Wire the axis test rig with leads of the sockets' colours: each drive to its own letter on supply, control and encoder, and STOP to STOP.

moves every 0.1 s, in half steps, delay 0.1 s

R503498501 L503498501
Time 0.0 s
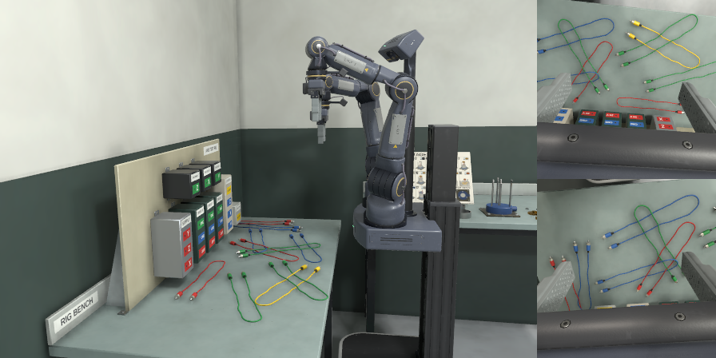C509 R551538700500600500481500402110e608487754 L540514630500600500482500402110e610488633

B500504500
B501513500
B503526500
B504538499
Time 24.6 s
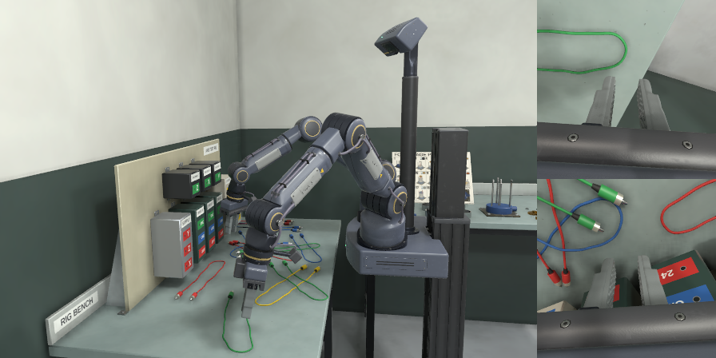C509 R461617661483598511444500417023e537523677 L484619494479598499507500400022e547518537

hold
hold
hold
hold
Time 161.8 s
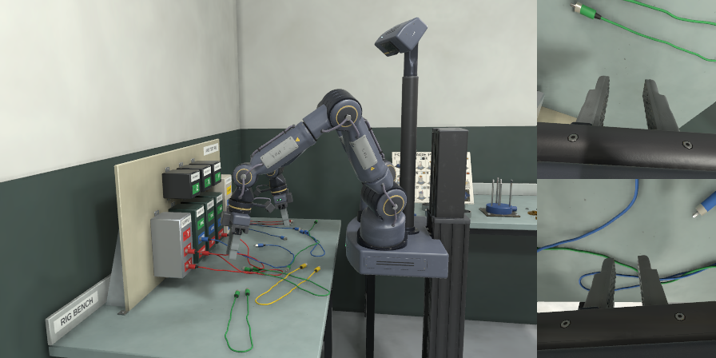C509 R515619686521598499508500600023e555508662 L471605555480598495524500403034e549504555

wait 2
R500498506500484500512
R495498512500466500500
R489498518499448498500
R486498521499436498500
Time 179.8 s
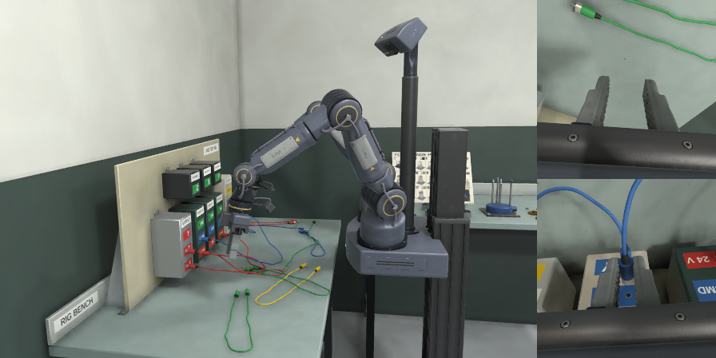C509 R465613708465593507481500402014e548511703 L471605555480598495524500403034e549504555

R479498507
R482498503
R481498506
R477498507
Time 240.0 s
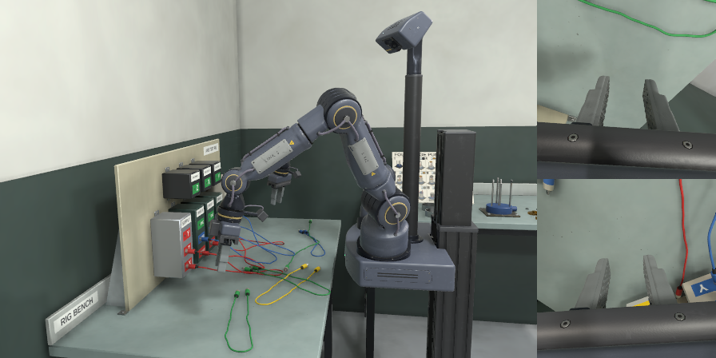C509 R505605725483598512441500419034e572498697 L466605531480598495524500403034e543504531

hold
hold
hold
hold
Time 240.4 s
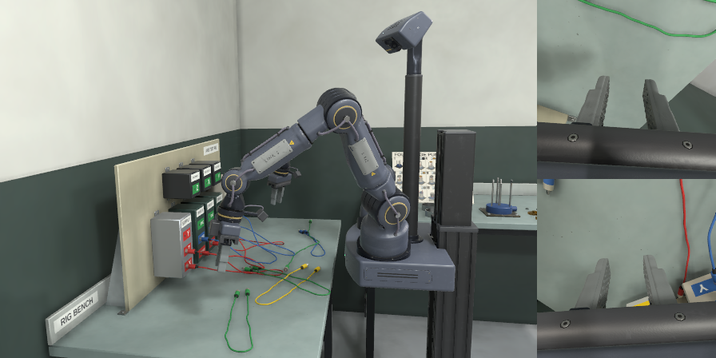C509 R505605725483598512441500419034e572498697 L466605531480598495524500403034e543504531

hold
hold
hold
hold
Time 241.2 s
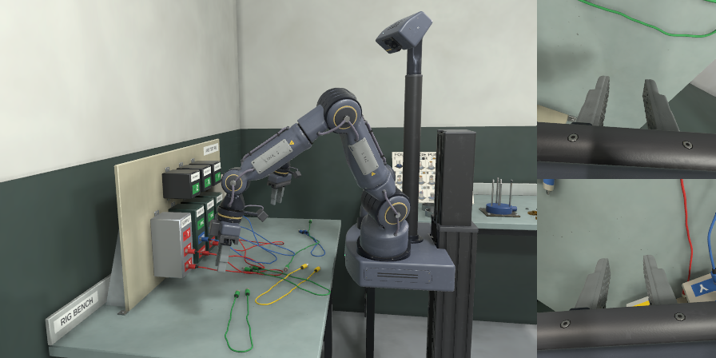C509 R505605725483598512441500419034e572498697 L466605531480598495524500403034e543504531

hold
hold
hold
hold
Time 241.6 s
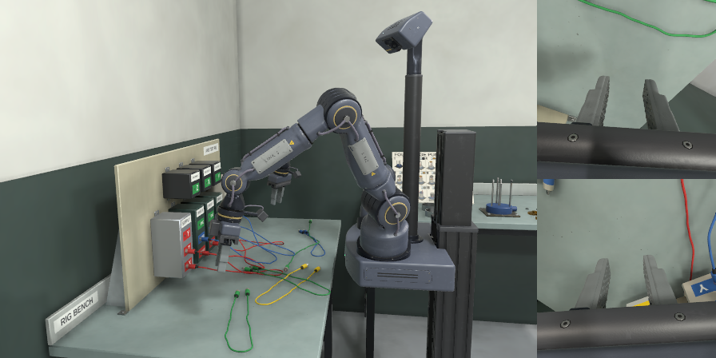C509 R505605725483598512441500419034e572498697 L466605531480598495524500403034e543504531

hold
hold
hold
hold
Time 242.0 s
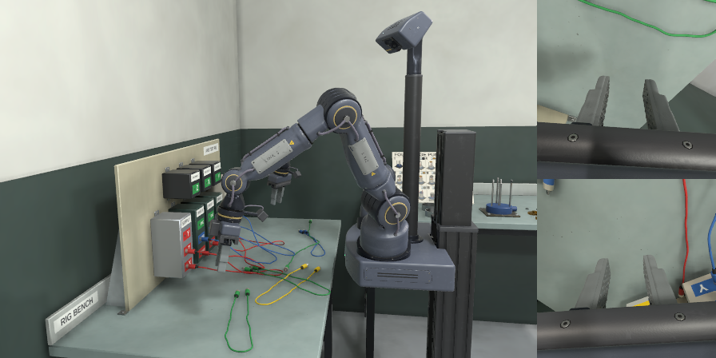C509 R505605725483598512441500419034e572498697 L466605531480598495524500403034e543504531

hold
hold
hold
hold
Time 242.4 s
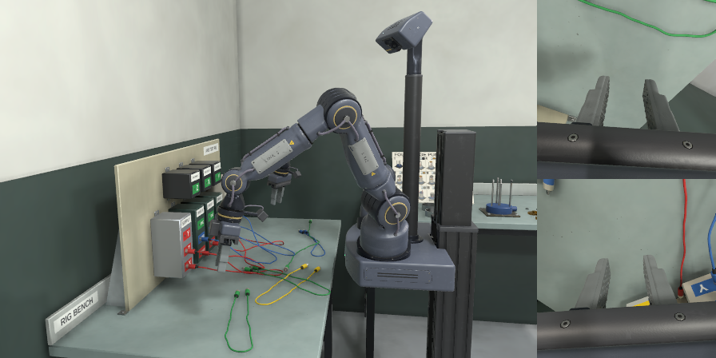C509 R505605725483598512441500419034e572498697 L466605531480598495524500403034e543504531

hold
hold
hold
hold
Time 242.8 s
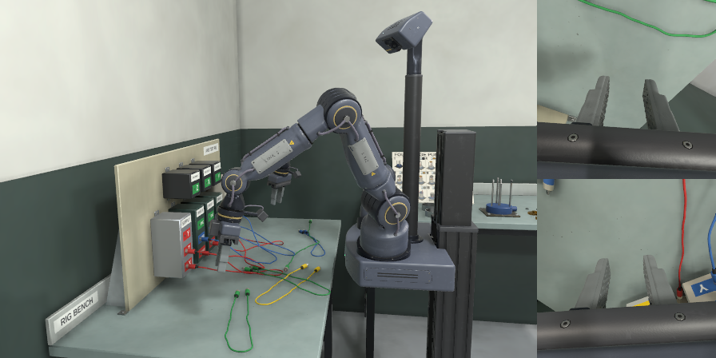C509 R505605725483598512441500419034e572498697 L466605531480598495524500403034e543504531

hold
hold
hold
hold
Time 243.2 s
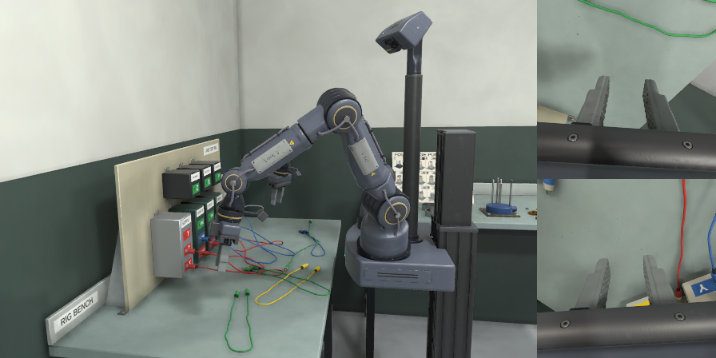C509 R505605725483598512441500419034e572498697 L466605531480598495524500403034e543504531

hold
hold
hold
hold
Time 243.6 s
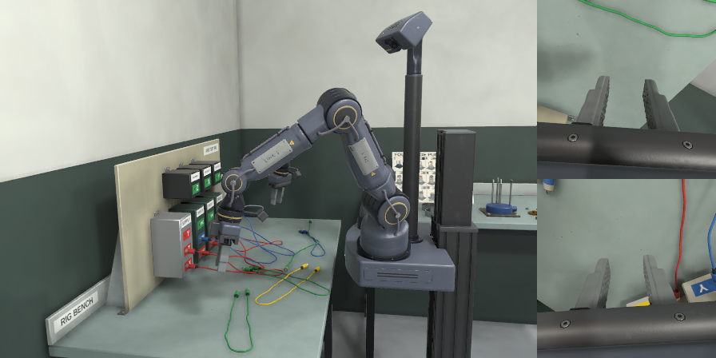C509 R505605725483598512441500419034e572498697 L466605531480598495524500403034e543504531

hold
hold
hold
hold
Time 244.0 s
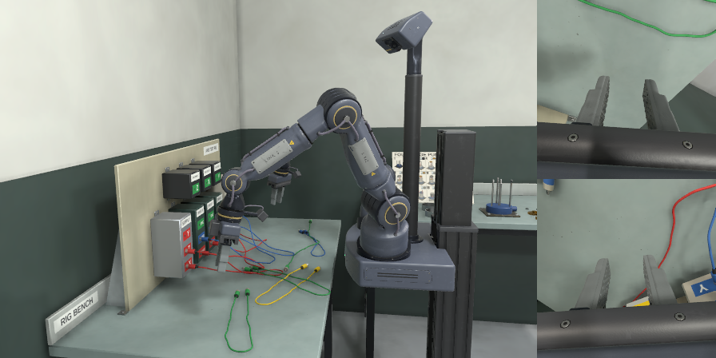C509 R505605725483598512441500419034e572498697 L466605531480598495524500403034e543504531

hold
hold
hold
hold
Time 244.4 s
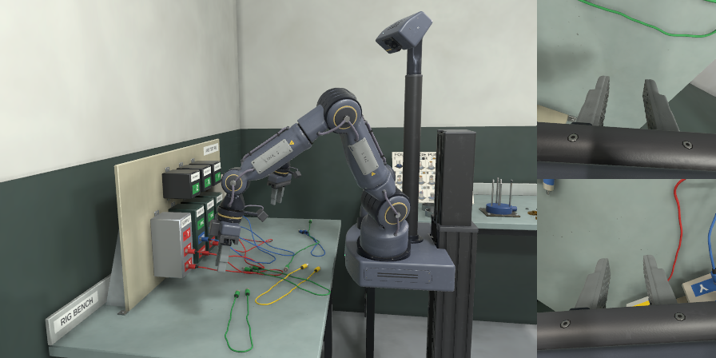C509 R505605725483598512441500419034e572498697 L466605531480598495524500403034e543504531

hold
hold
hold
hold
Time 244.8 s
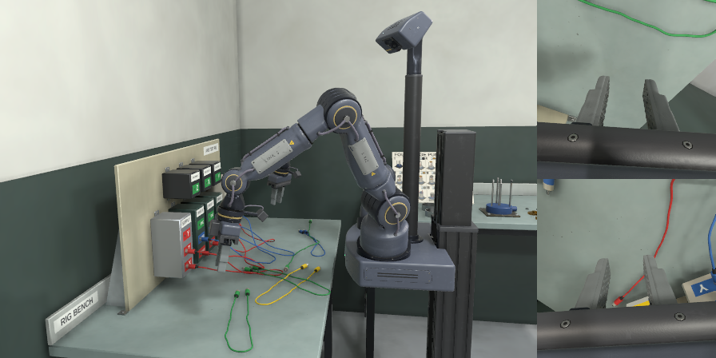C509 R505605725483598512441500419034e572498697 L466605531480598495524500403034e543504531

hold
hold
hold
hold
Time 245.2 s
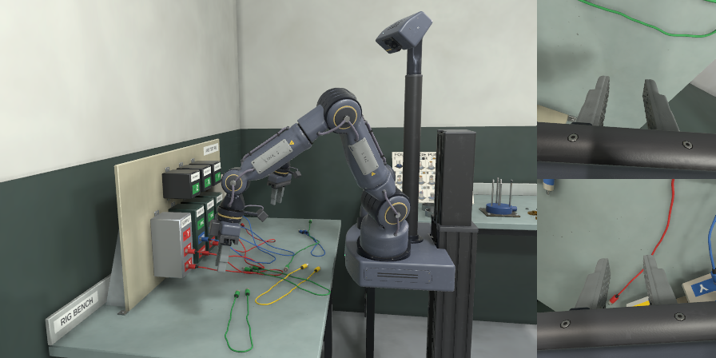C509 R505605725483598512441500419034e572498697 L466605531480598495524500403034e543504531

hold
hold
hold
hold
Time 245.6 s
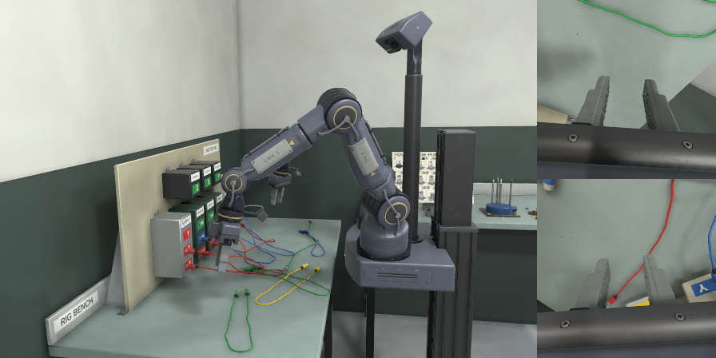C509 R505605725483598512441500419034e572498697 L466605531480598495524500403034e543504531

hold
hold
hold
hold
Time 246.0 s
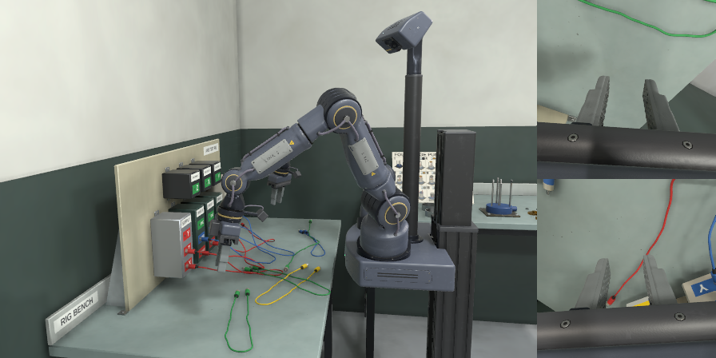C509 R505605725483598512441500419034e572498697 L466605531480598495524500403034e543504531

hold
hold
hold
hold
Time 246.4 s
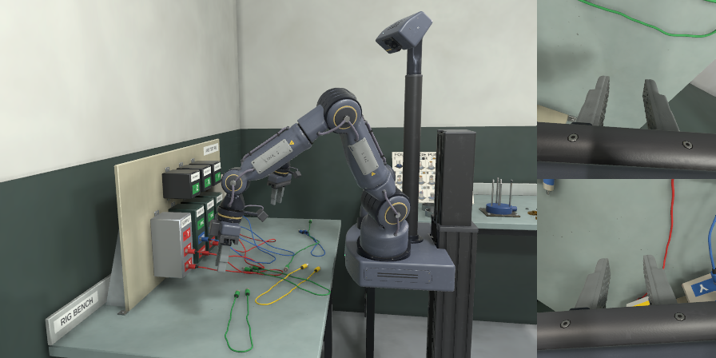C509 R505605725483598512441500419034e572498697 L466605531480598495524500403034e543504531

hold
hold
hold
hold
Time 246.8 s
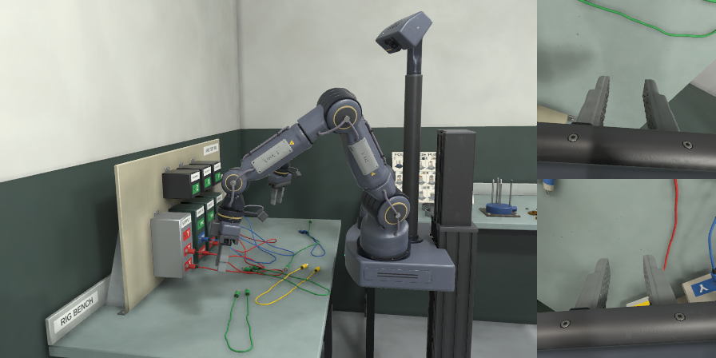C509 R505605725483598512441500419034e572498697 L466605531480598495524500403034e543504531

hold
hold
hold
hold
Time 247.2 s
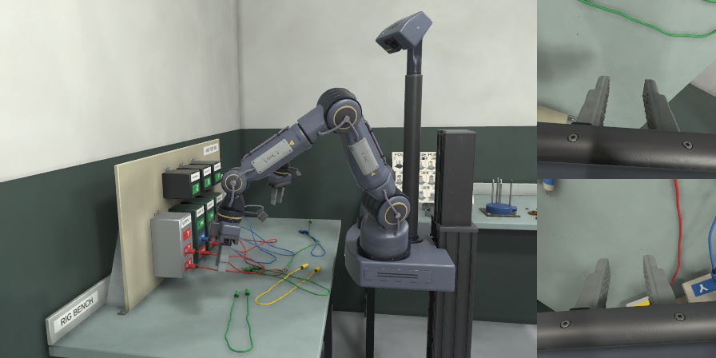C509 R505605725483598512441500419034e572498697 L466605531480598495524500403034e543504531

R490516480507496508486
R475534462514490519500
R461550441519484528500
R454558433521482533500
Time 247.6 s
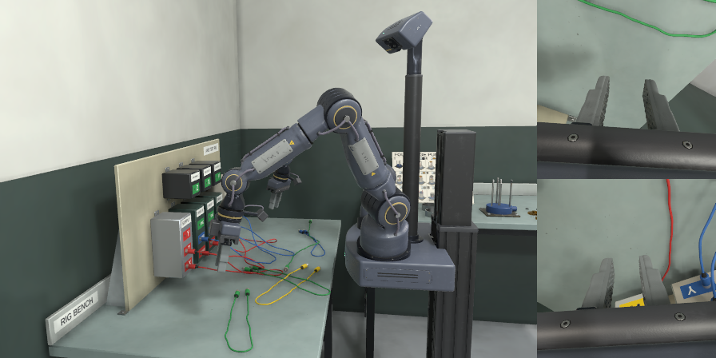C509 R499611718471594519446501416020e567498692 L466605531480598495524500403034e543504531

R451564438516484533500
R452562454513486527500
R458558480510490520500
R466548498506494513500
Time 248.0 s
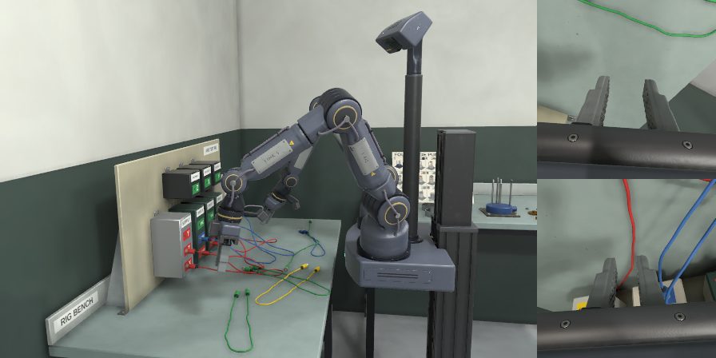C509 R490624708452585524455500411020e551503675 L466605531480598495524500403034e543504531

R480528504504498507500
hold
hold
hold
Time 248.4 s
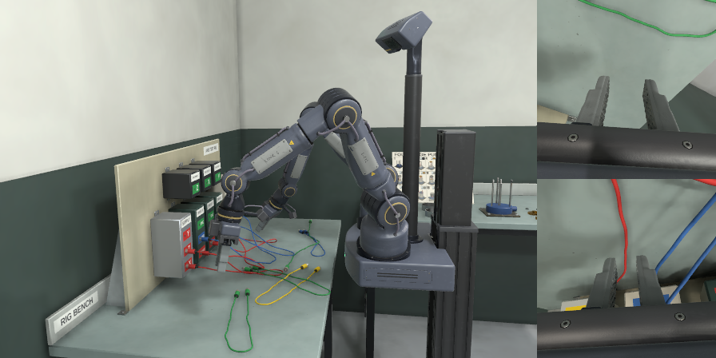C509 R486629708448582526456501410020e542511667 L466605531480598495524500403034e544504531

hold
hold
R501500502
R501500504
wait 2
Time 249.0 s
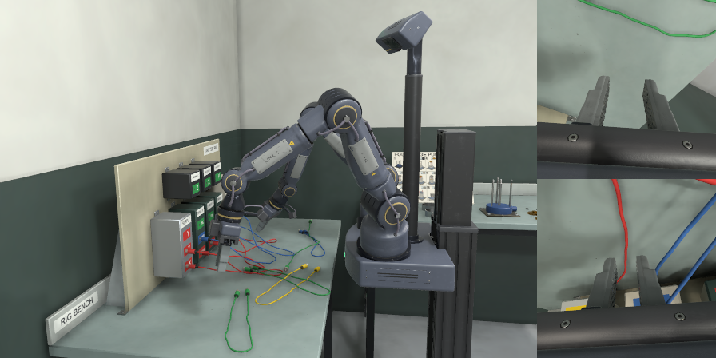C509 R486629708449582526456501410020e541511667 L466605531480598495524500403034e544504531

hold
R487520506498506501500
R474540512498512501500
R473546513500512500500
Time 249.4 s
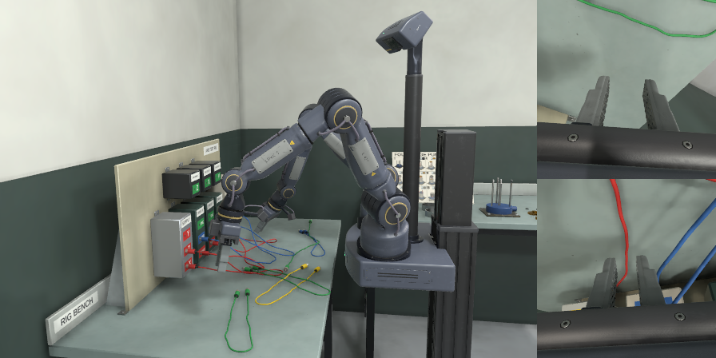C509 R483633710450582527452500412020e537516667 L466605531480598495524500403034e544504531

R480536510500508500500
R485530511
R487524510
R492514507
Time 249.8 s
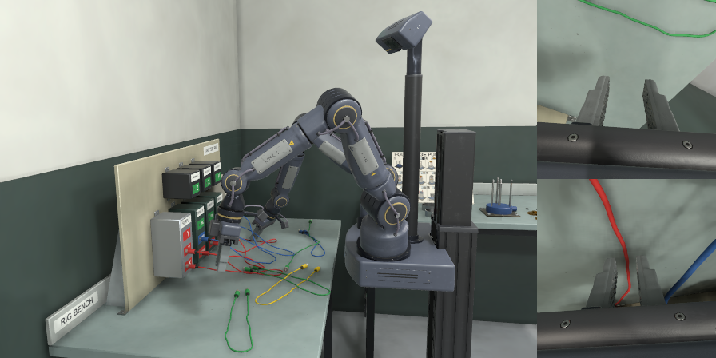C509 R479641712451582529449500414020e532523667 L466605531480598495524500403034e544504531

hold
hold
R501502502500502500497
hold
